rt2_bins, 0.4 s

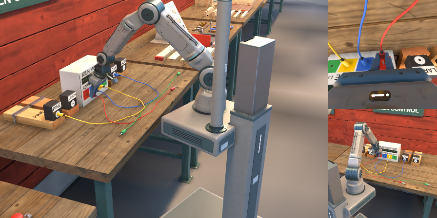R 626 227 67, 39 13 -91, -33 94 -1, 14. Base. Camera -841 1356 856, 59 -68 -43, -75 -66 0

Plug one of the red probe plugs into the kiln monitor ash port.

0 146 135 128 129 129 129 254 128 128 128
